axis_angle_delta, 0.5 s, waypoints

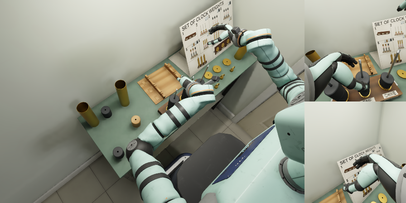R 469 -351 321, 63 44 -64, 57 -82 0, 58, tips 12 4 104, 20 75 106, 5 75 105. L 400 -187 194, 6 -55 -83, -98 -18 5, 59, tips 13 -3 105, 20 -75 105, 6 -75 106. Base. Camera 186 235 866, 34 -31 -89, -65 -76 2

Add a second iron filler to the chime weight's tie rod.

right position: 0.0 0.0 0.0; rotation: -0.93 0.34 -0.12 0.1; gripper: 5.8; thumb: 0.0 -0.1 0.0; index: 0.0 0.0 -0.1; middle: 0.0 0.0 0.0
left position: 0.5 6.5 8.9; rotation: 0.26 0.83 -0.50 10.0; gripper: 5.8; thumb: 0.0 0.0 0.0; index: 0.0 0.1 0.0; middle: 0.0 0.0 0.0
base: 0.0 0.0 0.0
